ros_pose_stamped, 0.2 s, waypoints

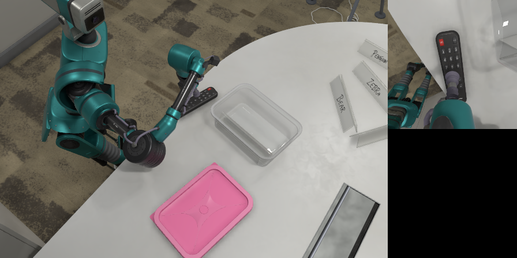R 396 -216 44, 22 0 -98, 51 -86 11, 0. Camera 300 -899 950, 6 52 -85, 99 -14 -1
pose: {position: {x: 0.3963, y: -0.2164, z: 0.0440}, orientation: {x: 0.957, y: 0.268, z: 0.105, w: 0.027}}
gripper: {position: 0.0000}

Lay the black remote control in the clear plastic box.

pose: {position: {x: 0.3883, y: -0.2231, z: 0.0268}, orientation: {x: 0.963, y: 0.259, z: 0.076, w: 0.006}}
